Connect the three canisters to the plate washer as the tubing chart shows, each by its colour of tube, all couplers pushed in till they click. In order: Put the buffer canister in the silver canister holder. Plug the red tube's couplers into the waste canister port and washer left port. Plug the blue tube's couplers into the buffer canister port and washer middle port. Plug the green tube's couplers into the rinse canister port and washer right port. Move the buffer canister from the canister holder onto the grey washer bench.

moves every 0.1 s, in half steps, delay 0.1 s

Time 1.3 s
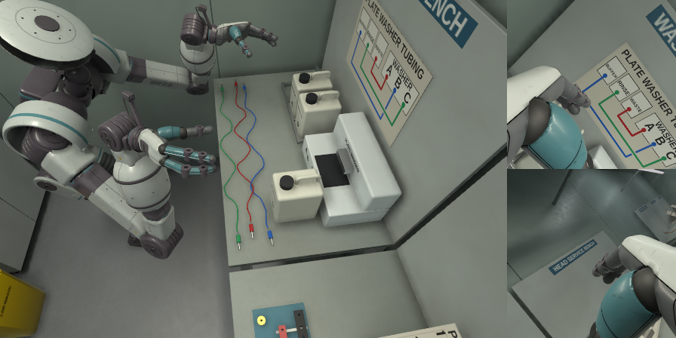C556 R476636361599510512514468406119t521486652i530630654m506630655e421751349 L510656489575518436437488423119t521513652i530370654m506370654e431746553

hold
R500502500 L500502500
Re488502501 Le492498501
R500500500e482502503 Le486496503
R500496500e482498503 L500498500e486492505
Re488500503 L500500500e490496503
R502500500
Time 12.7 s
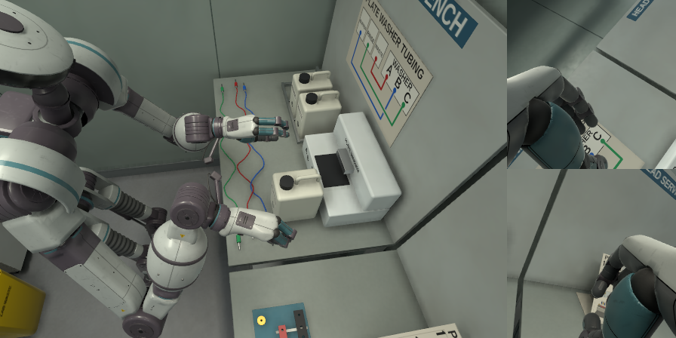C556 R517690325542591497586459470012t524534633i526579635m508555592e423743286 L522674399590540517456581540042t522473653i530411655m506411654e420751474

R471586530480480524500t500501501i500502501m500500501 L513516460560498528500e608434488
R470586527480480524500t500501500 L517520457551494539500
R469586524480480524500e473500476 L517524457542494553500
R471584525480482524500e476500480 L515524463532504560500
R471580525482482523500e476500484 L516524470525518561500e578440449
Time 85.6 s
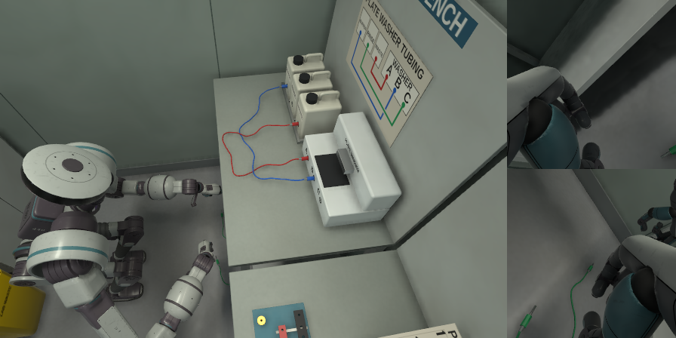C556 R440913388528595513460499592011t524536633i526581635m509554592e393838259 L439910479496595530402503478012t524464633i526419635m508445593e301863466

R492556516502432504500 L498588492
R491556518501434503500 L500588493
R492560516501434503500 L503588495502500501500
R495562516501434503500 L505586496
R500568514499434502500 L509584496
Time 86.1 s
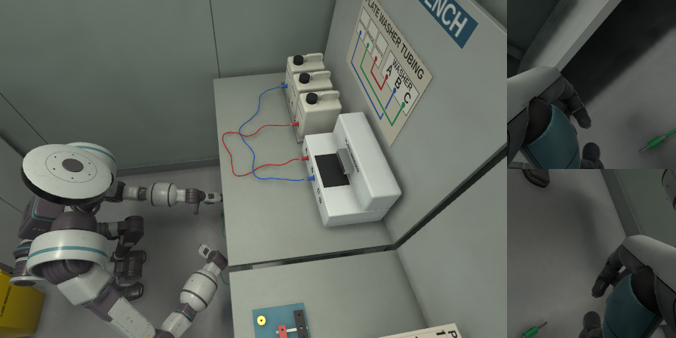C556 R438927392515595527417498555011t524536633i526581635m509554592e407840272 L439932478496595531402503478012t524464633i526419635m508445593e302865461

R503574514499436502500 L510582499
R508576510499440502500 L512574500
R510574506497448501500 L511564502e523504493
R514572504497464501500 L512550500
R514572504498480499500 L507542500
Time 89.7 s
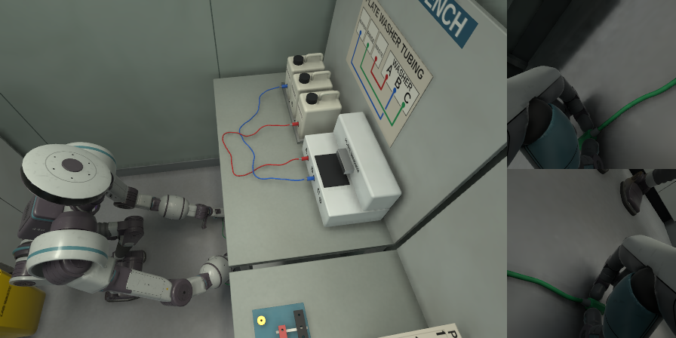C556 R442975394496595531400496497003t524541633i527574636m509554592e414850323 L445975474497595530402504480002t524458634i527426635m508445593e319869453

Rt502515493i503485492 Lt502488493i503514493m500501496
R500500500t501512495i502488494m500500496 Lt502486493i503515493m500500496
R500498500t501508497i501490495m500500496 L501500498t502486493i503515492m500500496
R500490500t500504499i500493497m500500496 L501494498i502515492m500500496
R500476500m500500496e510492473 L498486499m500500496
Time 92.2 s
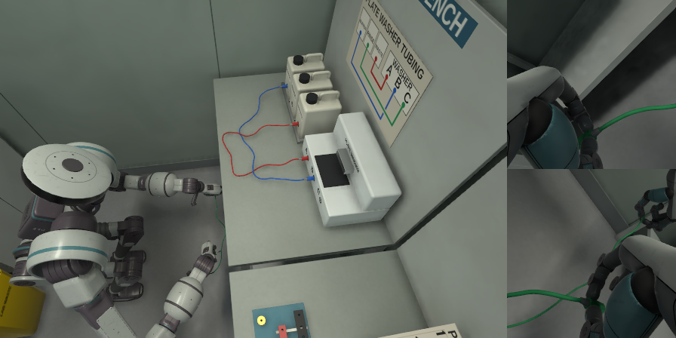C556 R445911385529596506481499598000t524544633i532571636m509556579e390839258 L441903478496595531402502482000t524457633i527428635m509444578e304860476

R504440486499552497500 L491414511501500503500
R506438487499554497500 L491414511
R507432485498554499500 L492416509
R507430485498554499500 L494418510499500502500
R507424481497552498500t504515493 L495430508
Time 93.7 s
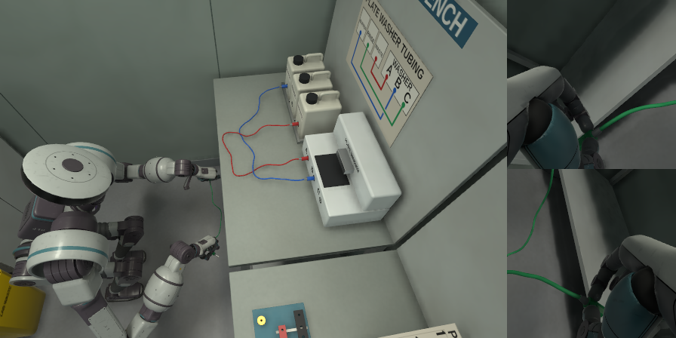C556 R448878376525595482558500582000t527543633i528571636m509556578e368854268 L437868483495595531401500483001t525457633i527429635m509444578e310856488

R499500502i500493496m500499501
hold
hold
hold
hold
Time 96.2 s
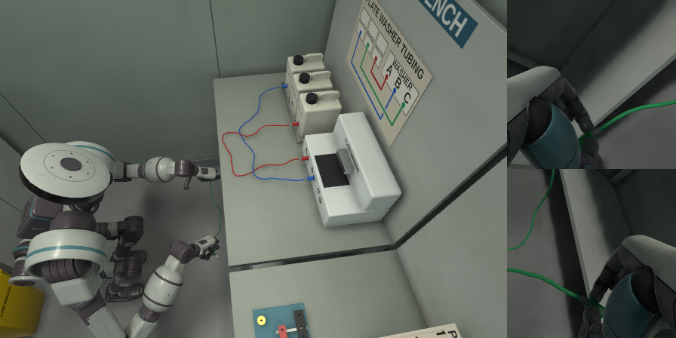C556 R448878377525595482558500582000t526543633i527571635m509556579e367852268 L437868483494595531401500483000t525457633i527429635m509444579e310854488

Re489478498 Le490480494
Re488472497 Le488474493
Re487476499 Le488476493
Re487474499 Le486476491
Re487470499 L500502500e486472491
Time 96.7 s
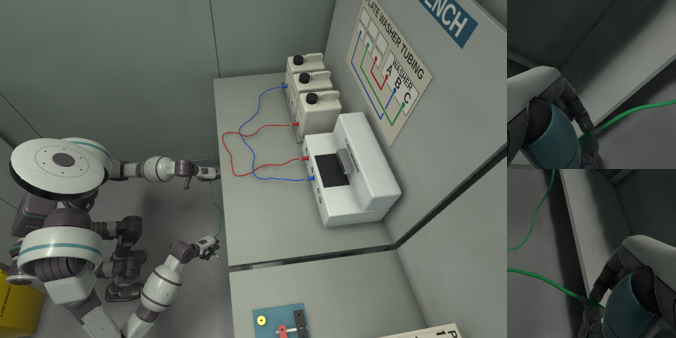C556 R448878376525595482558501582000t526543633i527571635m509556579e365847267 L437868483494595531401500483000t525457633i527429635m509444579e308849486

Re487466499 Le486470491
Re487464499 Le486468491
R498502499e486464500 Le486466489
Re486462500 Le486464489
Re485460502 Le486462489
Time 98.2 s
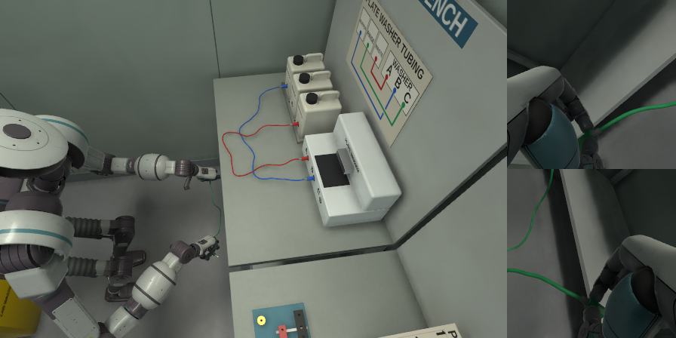C556 R448878376525595481558501582000t526543633i527571635m509556579e356817271 L437868483494595531402500483000t524457633i527429635m509444579e301820478

Rt499507497i502492496e492462509 Le496462488
R500500500e492462509 Le497462489
Re494462510 Le497462489
Re494462510 Le499462487
Re494462510 Le500462488
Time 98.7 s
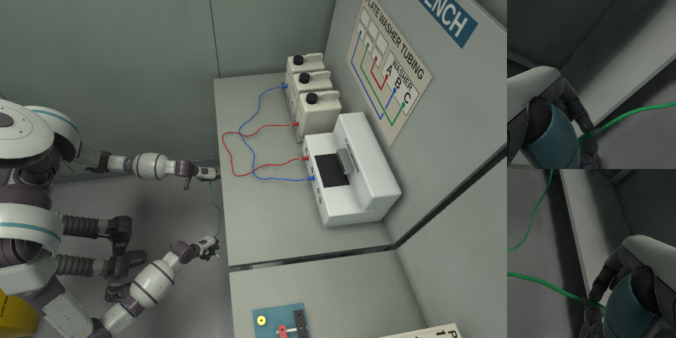C556 R448878376525595482558501582000t525543633i528572636m509556579e354807273 L437868482494595531402500483000t524457633i527429635m509444579e300810475

Re495462511 Le502462489
Re495462511 L500500500e502462489
Re495462511 Le502462489
Re497462512 Le502462489
Re497464512 Le503462488
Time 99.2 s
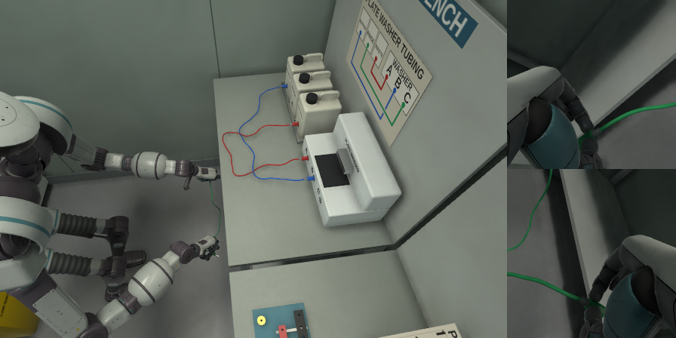C556 R448878376525595482558501582000t525543633i528572636m509556579e353798277 L437868483495595531402500483000t524457633i527429635m509444579e301801472

Re496464514 Le505464489
Re498464515 Le505464489
R498500499e498464515 Le505462489
Re498462515 L498500499e507462488
Re499462516 Le507462488
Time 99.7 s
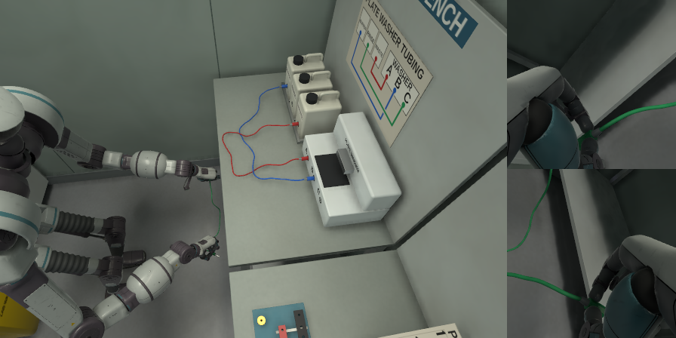C556 R448878376525595482558501582000t525543633i528572636m509556579e353788280 L437868483495595531401500483000t524457633i527429635m509444579e302791469

Re500462519 Le509462489
Re500462519 Le510460488
Re501460522 Le511460486
Re502458523 Le513458487
R499500502502500501500e501458524 L499500497e514456485
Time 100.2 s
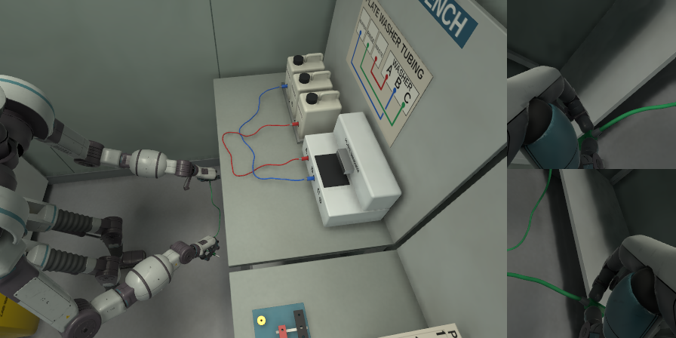C556 R448878376525595482558500582000t525543633i528572636m509556579e353779285 L437868483495595531401500483000t524457633i527429635m509444579e304781466

Re502460523 Le514460485
Re503464521 Le513464487
R500498500e503470518 Le513468491
Re503472518 Le513470491
Re504474517 Le511474490
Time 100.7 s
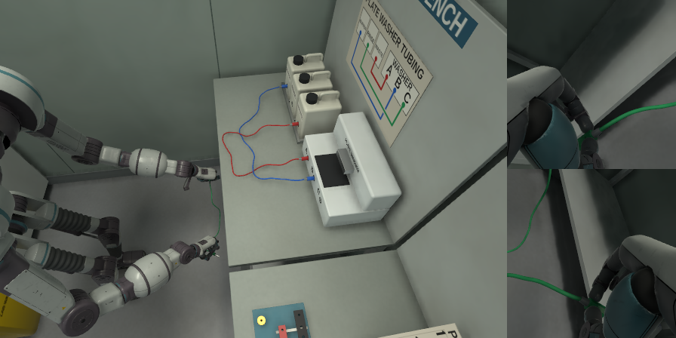C556 R448878377525595482558500582000t525543633i528572636m509556579e354769291 L437868483495595531402500483000t524457633i527429635m509444579e308772462

Re504476517 Le511476490
R500498500e502478515 Le510478492
Re503480514 L502496501e510478495
R503496499e504482512 Le509482494
Re504484512 L501498498
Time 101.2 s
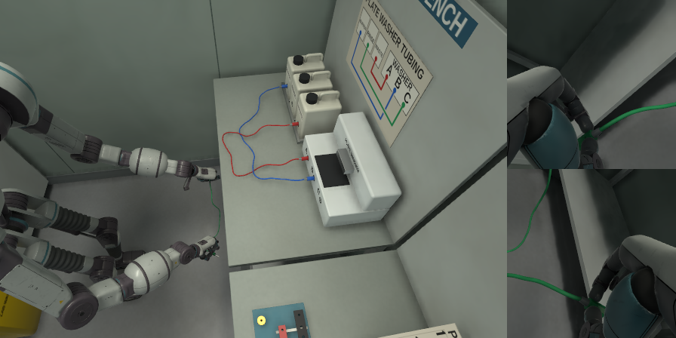C556 R448878376525595482558500582000t525543633i528572636m509556579e354763295 L437868483495595531401500483000t524457633i527429635m509444579e311765460

L501498498
Re503490507
hold
L504494500498500499500
hold
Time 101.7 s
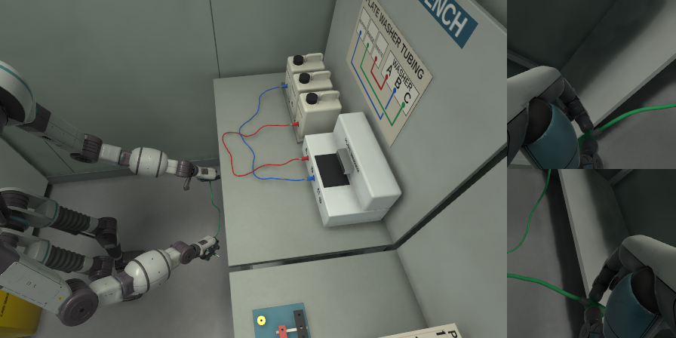C556 R448878377525595482558500582000t525543633i528572636m509556579e355760298 L437868483495595531402500483000t524457633i527429635m509444579e312763459

hold
hold
hold
R501472487 L498476503
R503444473 L493450507
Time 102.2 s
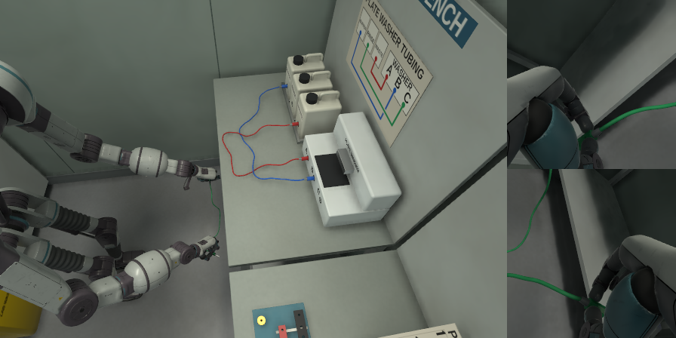C556 R448878376525595482558500582000t525543633i528572636m509556579e355761298 L437868483495595530402500483000t524457633i527429635m509444579e312763459

R503414457t501507497i501491495 L490418512
R501400449t501509496i501489494 L486404515t501492497i502510495
R504388441t501511496i502488493 L485392517t501490496i502511493
R505384439t502512495i503487492 L484386518t502488495i503513492
R505384439t502514494i503485491 L484384518t502487494i503514491
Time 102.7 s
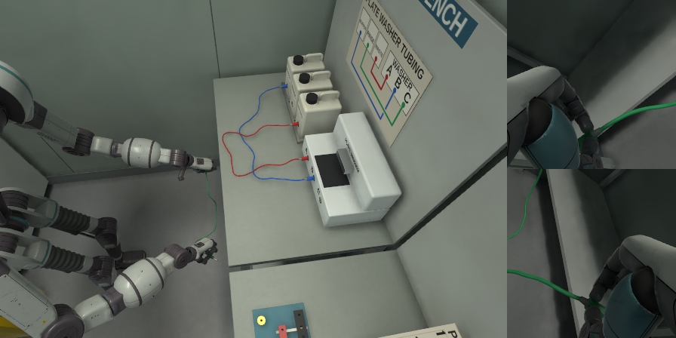C556 R449854364525595482558500582000t525543633i527572636m509556579e353755277 L434846485495595530401501483000t524457633i527429635m509444579e302761467

R505382439t502515493i503484490 L486384519t502485493i503515490
R505382439 L484386518i503516490e473474551
R505382439 L484384518502502501500
R505382439500502500500e513432416 L484384518502504501500
R502382440499504502500 L484384518499506502500
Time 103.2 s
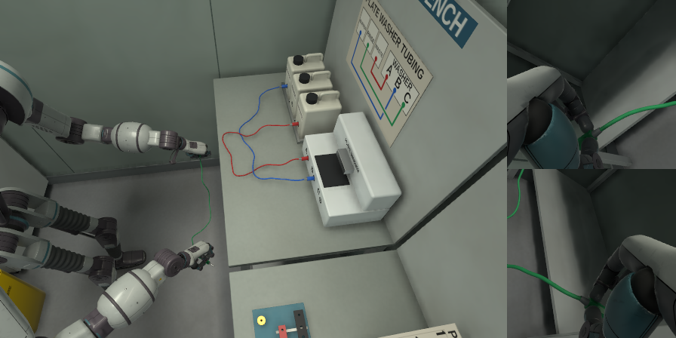C556 R449825349525595482558500582000t525543633i527571636m509556579e353741254 L429817490496595531401501484000t524457633i527429635m509444579e292755479

R505380439499504502500 L484382518499508502500
R505380439500504500500 L484384518499510502500
R505382439500506500500 L485386517499510502500
R505382439499506502500 L488382516499510502500
R507380443499506502500 L490382515500512500500
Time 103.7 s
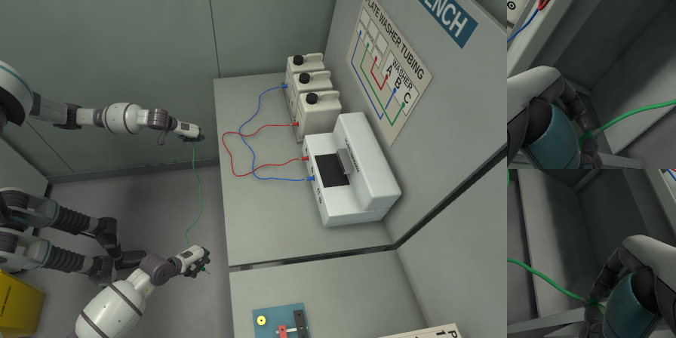C556 R450795334525595481561499579000t525543633i527571636m509556579e354723234 L425788493498595531400500492000t524457633i527429635m509444579e288746493

R508380446500506500500 L495382516500512500500
R509378451500508500500 L498382515499512502500
R512376455499508502500 L501380513499512502500
R516374460501506503500 L506382513499514502500
R519372467500506500500 L510384511499512502500
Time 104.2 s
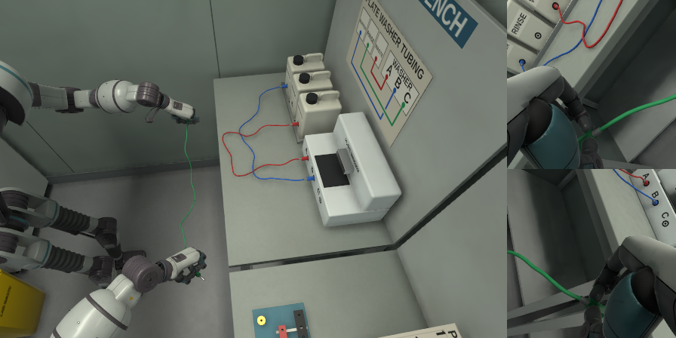C556 R452765321524595480565500576000t525543633i527571636m509556579e356703221 L424759497501595531400501503000t524457633i527429635m509444579e289735507

R521370473500506500500 L512382510499512502500
R524370480500506500500 L516382508500512500500
R526370485499506502500 L521382508500510500500
R527372491499506502500e531460496 L525386506499510502500
R530376498 L526392504499508502500
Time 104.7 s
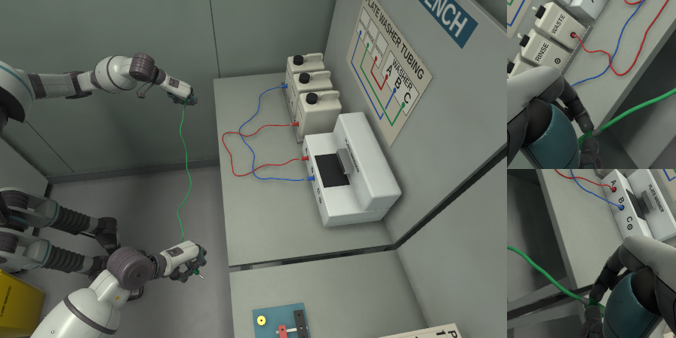C556 R457733316523595478569500573000t525543633i527571636m509556579e361686215 L428730499504595531401500513000t524457633i527429635m509444579e299723519

R529384502500504500500 L525400506500508500500
R524406503502504501500t501513494i503485491 L521420504t502486494i503515491
R518428502t500510496i502488493m500501499 L515438502498504499500t501491496i502511493m500499499
R509462501t500506498i502492495 L507466500t501494498i502508495
R502484501
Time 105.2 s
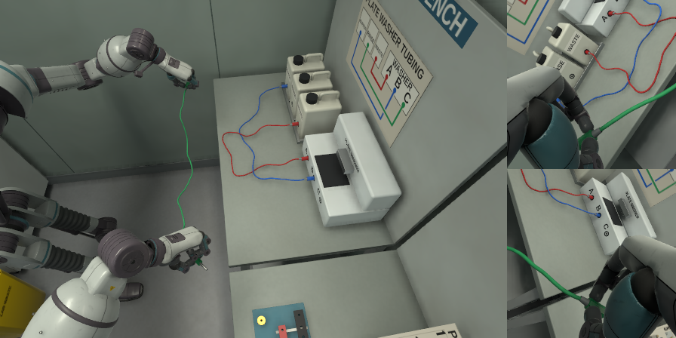C556 R463709316522595478571500571000t525543633i527572636m509556578e369682217 L433709500506595531402500518001t524457633i527429635m509444578e313714525

R500498500
Rm500499501 Lm500501501
hold
hold
hold
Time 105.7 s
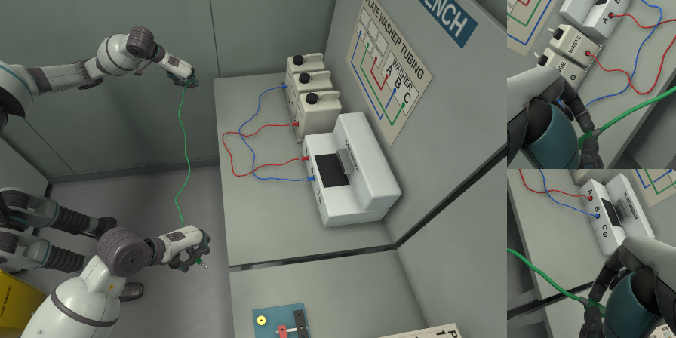C556 R463708316522595478571500571000t525543634i528571635m509556578e370682218 L433708500506595531402500518000t524457634i528429635m509444579e314713526

hold
hold
hold
hold
hold
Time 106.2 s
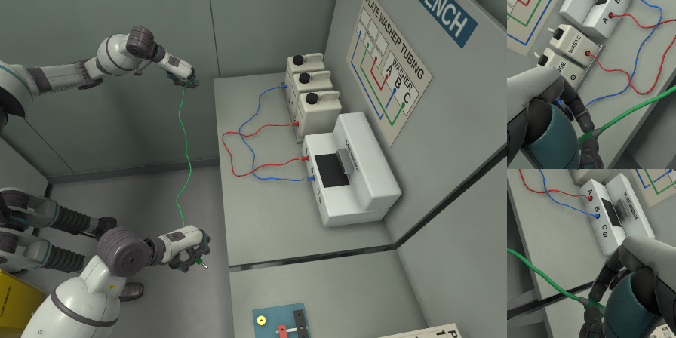C556 R463708316522595478571500571000t525543634i528571635m509556579e370682218 L433708500506595531402500518000t524457634i528429635m509444579e314713526

hold
hold
hold
hold
R500474496 L500474504
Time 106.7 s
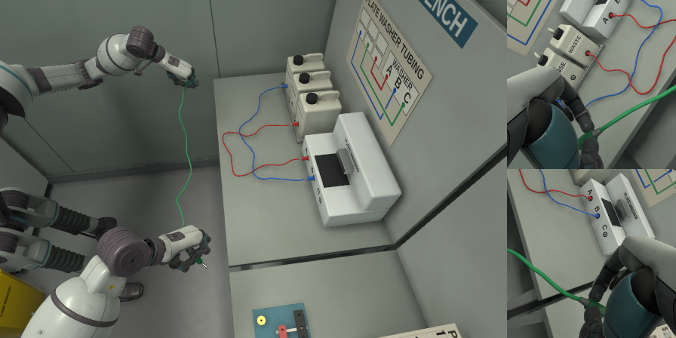C556 R463708316522595478571500571000t525543634i528571635m509556579e370682218 L433708500506595531402500518000t524457634i528429635m509444579e314713526

R501450491 L499448509
R503434488500502500500t500507497i501491496 L498430511t501493497i501509495
R502438489i501492496 L496436510t501494497i501508495e531476510
R502436489 L498434511e532474509
R504440490 L500438512
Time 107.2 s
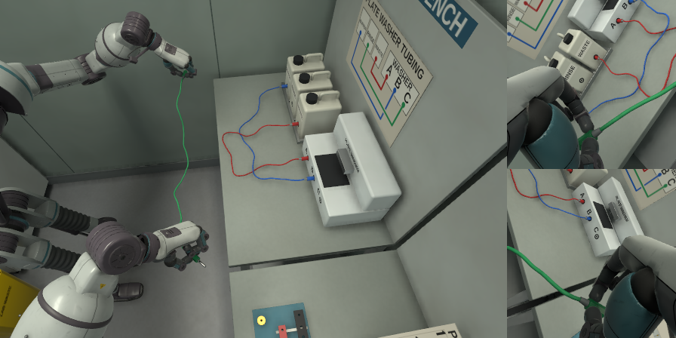C556 R464695314522595478571500570000t524543634i527571635m509556579e372679218 L432695502506595531402500518000t525457633i527429635m509444579e318708528

R503458492 L500458507
L499486502
hold
hold
hold
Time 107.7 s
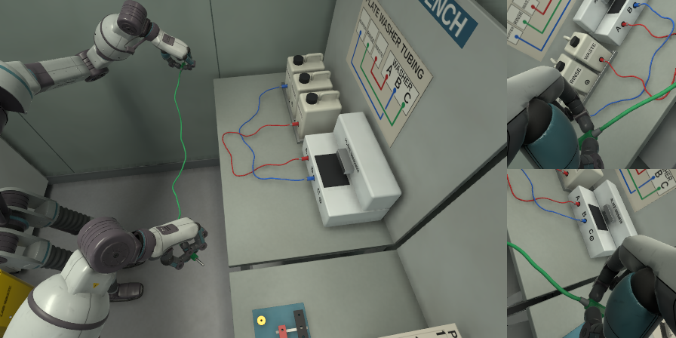C556 R464688312522595478571500570000t524543634i527571635m509556579e374677218 L432688503506595531402500518001t525458633i528429635m509444579e322704529

hold
hold
hold
Le517524485
Le530544467
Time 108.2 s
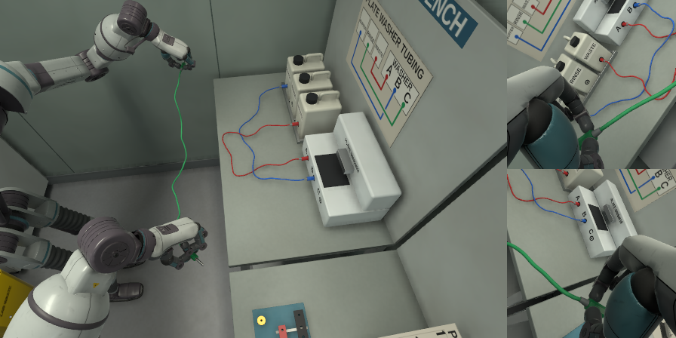C556 R464688312522595478571500570000t524543634i527571636m509556579e374677218 L432688503506595531402500518001t525458633i528429635m509444579e322704529

L500502500e538554458
L502500501500498500500t501492497i502509495e538548458
L500504500t501490496i502511493e539548456
Lt501488495i502512492e540542454
Lt502487495i502514492e530530467
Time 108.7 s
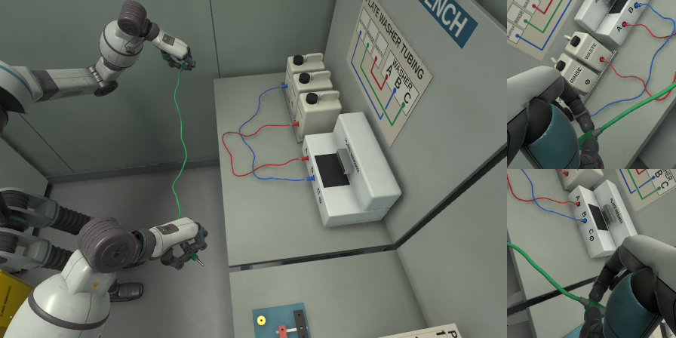C556 R464688312522595478571500570000t524543634i527571636m509556579e374677218 L432688503506595530402501518000t525457633i528429635m509444579e330716520

L500500500t502485494i503515491
Lt502487494i502514491
L499498502502500501500t501492496i497511493m500499499
Lt502495498i494508495
Li500508495
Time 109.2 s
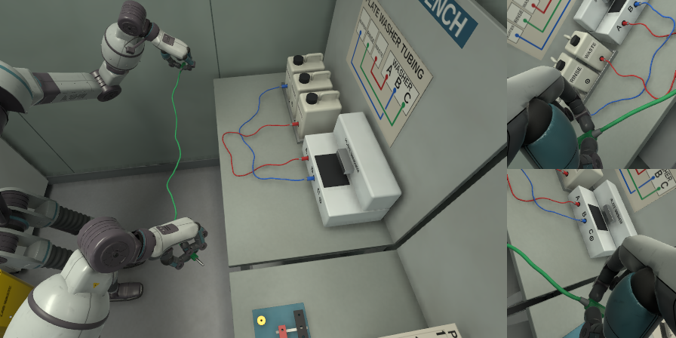C556 R464688312522595478571500570000t524543634i527571636m509556579e374677218 L432688503505595531402500517001t524457633i527429635m509444578e334720516

hold
hold
hold
B501500499
B508501496
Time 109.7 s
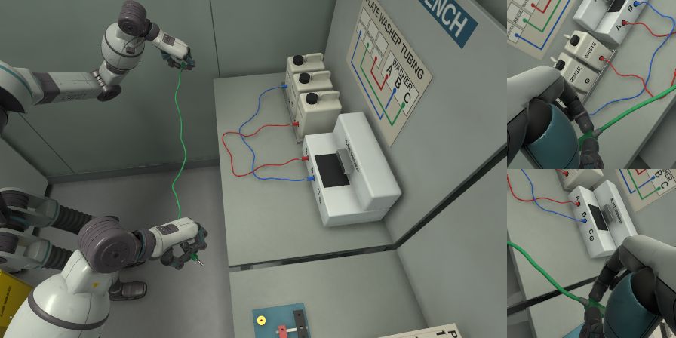C556 R464688312522595478571500570000t524543634i527571636m509556579e374677218 L432688503505595531402500518001t525458633i527429635m509443578e334720516

B520502491
B535502485
L512508503499500502500 B548503479
B558503474
B564504471
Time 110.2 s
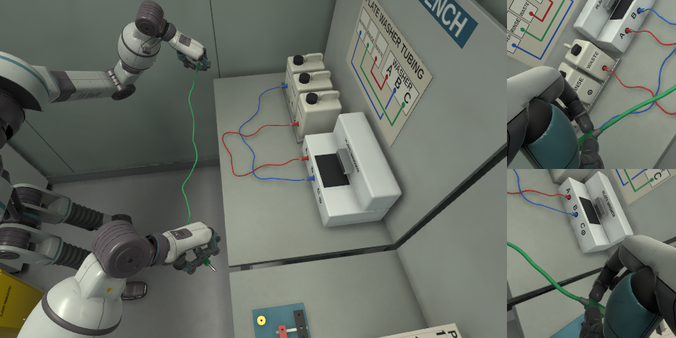C556 R475688308521595477574499567000t524543634i527571636m509556579e380677218 L452688500507595530403500522001t525458633i527429635m509443578e351720517

B567504469
B566504470
B562503472
B555503475
B546502479
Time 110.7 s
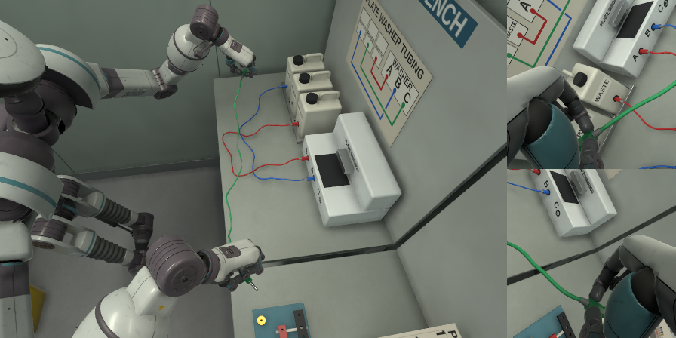C556 R501689298518595475581500559000t524543634i527571636m509556579e396677218 L498689491510595529405500532001t525458633i527429635m509443578e398720518

B533502484
B519501491
hold
hold
hold
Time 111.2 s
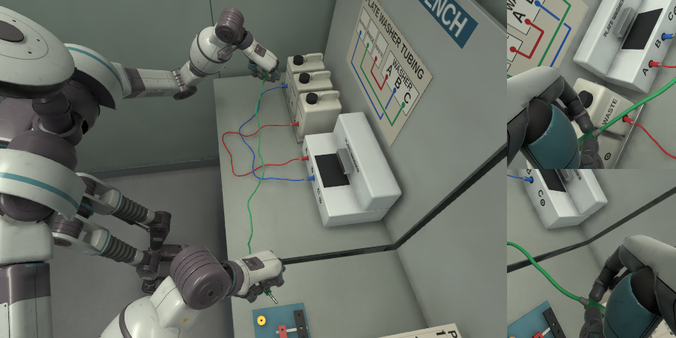C556 R510689292517595474583500556000t524543634i527571636m509556579e403677217 L515689486510595529407499536001t525458633i527429635m509443578e420720517

hold
hold
hold
hold
hold
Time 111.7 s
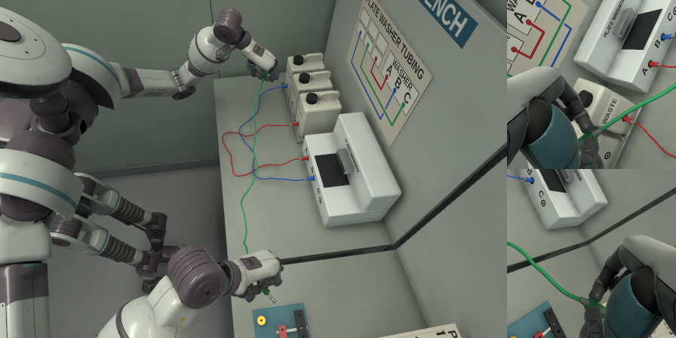C556 R509689292517595474583500556000t524543634i527571636m509556579e403677217 L514689486511595529407500536001t525458633i527429635m509443578e419720517

hold
hold
hold
hold
hold
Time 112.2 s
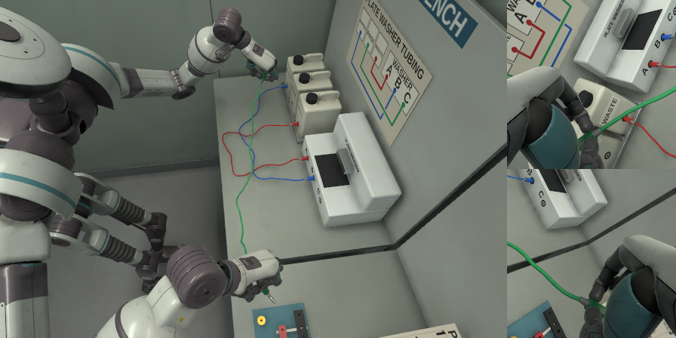C556 R509688292517595474583500556000t524543634i527571636m509556579e403677217 L514688486511595529407500536001t525458633i527429635m509443578e419720517

hold
hold
hold
hold
hold
